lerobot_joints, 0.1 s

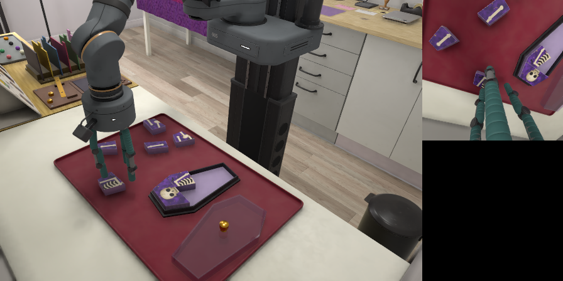R joints 10 -33 58 80 -12 50 121, 620 150 65, -1 1 -100, -93 36 1, 61. Torso joints 887. Camera 874 706 585, -56 -57 -60, -73 68 4
{"j1.pos": 9.8, "j2.pos": -33.1, "j3.pos": 57.5, "j4.pos": 80.2, "j5.pos": -12.3, "j6.pos": 49.7, "j7.pos": 121.0, "grip.pos": 47, "t1.pos": 887.2}

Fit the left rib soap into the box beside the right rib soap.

{"j1.pos": 8.8, "j2.pos": -29.3, "j3.pos": 60.4, "j4.pos": 75.8, "j5.pos": -13.4, "j6.pos": 50.8, "j7.pos": 128.3, "grip.pos": 47, "t1.pos": 887.3}
